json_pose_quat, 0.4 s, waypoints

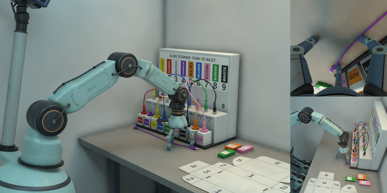R 607 -40 14, 1 0 -100, 99 14 1, 115, tips 0 -65 147, 57 33 147, -56 33 147. Base. Camera -595 -1218 610, 63 75 -21, 76 -65 0
{"arm": {"position": [0.607, -0.040, 0.014], "rotation": [0.002, 0.656, 0.755, 0.004], "gripper": 0.115, "thumb": [0.000, -0.065, 0.147], "index": [0.057, 0.033, 0.147], "middle": [-0.056, 0.033, 0.147]}, "base": [0.000, 0.000, 0.000]}

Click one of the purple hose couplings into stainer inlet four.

{"arm": {"position": [0.600, -0.043, 0.028], "rotation": [-0.002, 0.655, 0.755, -0.002], "gripper": 0.087, "thumb": [0.000, -0.052, 0.147], "index": [0.043, 0.024, 0.147], "middle": [-0.043, 0.025, 0.147]}}
